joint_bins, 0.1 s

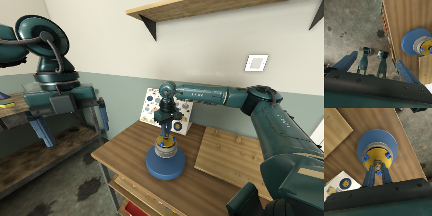R joints 108 56 -101 102 -79 91 -143, 460 -272 188, 1 2 -100, -14 99 2, 18. L joints 123 17 -93 87 -59 98 -109, 416 24 332, 0 0 -100, 0 -100 0, 110. Torso joints 310. Base. Head -30 25. Camera 109 -46 511, 79 -45 -42, -50 -87 0

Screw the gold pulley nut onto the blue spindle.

130 128 126 128 129 127 170 20 128 128 128 128 128 128 128 255 128 128 128 128 128 128
